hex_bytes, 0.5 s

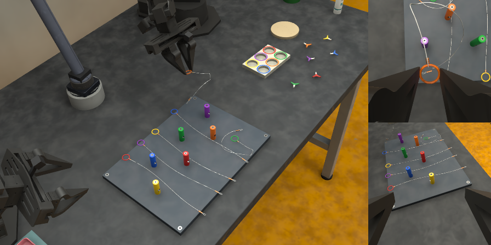R -246 626 465, 65 58 49, 57 6 -82, 66. L -42 682 835, 26 92 -28, -72 0 -70, 19. Camera 819, -5 72 69, 100 7 0

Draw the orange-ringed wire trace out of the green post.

8008008008008008000008527CD7757DF8C6867DE9
